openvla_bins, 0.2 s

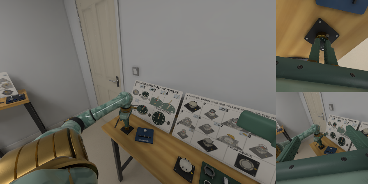R 188 27 125, -36 -33 87, 93 -14 33, 110. L -78 226 646, -1 90 43, -22 41 -88, 12. Base. Camera 1409, 0 -90 -43

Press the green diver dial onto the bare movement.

128 128 128 128 128 128 255 128 129 129 128 128 128 27 128 128 128
